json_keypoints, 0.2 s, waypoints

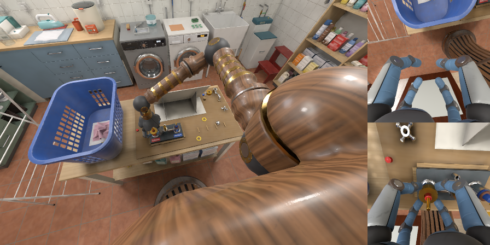R 541 -34 902, 0 0 -100, -85 -53 0, 52, tips 0 -36 179, 36 -1 178, 0 35 178, -37 -1 179. L 386 480 1306, 0 0 -100, 34 -94 0, 60, tips 0 40 178, 40 0 178, 0 -40 179, -40 0 178. Base. Head -28 58. Camera 96 -29 1650, 46 -25 -85, -47 -88 0
{"right": {"points": [540.4, -34.0, 1021.8, 571.1, -15.2, 901.8, 510.2, -53.6, 901.8], "thumb": [0.0, -36.1, 178.9], "index": [35.5, -0.6, 177.9], "middle": [-0.1, 35.5, 178.2], "ring": [-36.7, -0.5, 178.6]}, "left": {"points": [385.6, 480.2, 1426.1, 399.0, 442.2, 1306.3, 372.0, 517.4, 1306.0], "thumb": [0.0, 39.9, 178.5], "index": [39.7, 0.0, 178.4], "middle": [0.0, -39.5, 178.6], "ring": [-39.7, 0.0, 178.4]}, "base": [0.0, 0.0, 0.000], "head": [-0.489, 1.016]}

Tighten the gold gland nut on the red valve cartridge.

{"right": {"points": [540.5, -33.9, 1021.8, 572.0, -14.8, 901.8, 509.3, -54.0, 901.9], "thumb": [0.0, -36.2, 178.9], "index": [36.8, 0.4, 179.1], "middle": [-0.1, 37.0, 179.2], "ring": [-36.6, -0.4, 178.6]}, "left": {"points": [386.2, 479.3, 1426.3, 399.0, 441.6, 1306.2, 372.6, 517.1, 1306.3], "thumb": [0.0, 39.4, 179.1], "index": [40.5, 0.0, 178.9], "middle": [0.0, -39.8, 178.0], "ring": [-40.5, 0.0, 179.0]}, "base": [0.1, 0.3, 0.000], "head": [-0.480, 1.017]}
